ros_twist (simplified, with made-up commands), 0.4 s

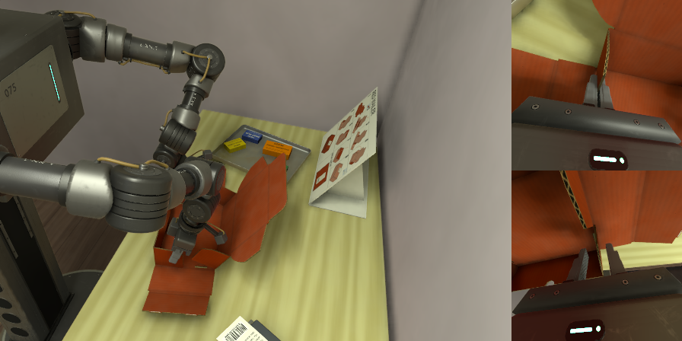R 437 -52 63, -34 -3 -94, 8 -100 0, 34. L 482 198 39, 61 5 -79, 8 -100 0, 2. Base. Camera 661 -691 917, -4 77 -64, 99 12 8

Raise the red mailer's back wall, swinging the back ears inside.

right_twist: {linear: {x: 0.021, y: 0.000, z: 0.002}, angular: {x: 0.03, y: -0.20, z: 0.00}}
right_gripper: {position: 0.034}
left_twist: {linear: {x: 0.000, y: 0.000, z: 0.000}, angular: {x: 0.00, y: 0.00, z: 0.00}}
left_gripper: {position: 0.000}
cmd_vel: {linear: {x: 0.000, y: 0.000}, angular: {z: 0.000}}
